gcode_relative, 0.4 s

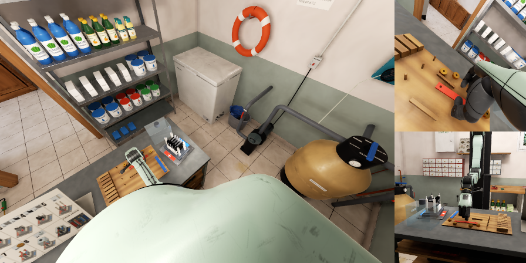R 661 26 35, 0 0 -100, 100 4 0, 16, tips 22 31 129, 23 82 130, 8 52 89, -13 48 79. Base. Camera 83 -49 940, 43 -39 -82, -67 -74 0

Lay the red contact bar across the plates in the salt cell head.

G91 G1 X0.1 Y-0.3 Z-23.6 A0.0 B0.0 C0.0 S16.7
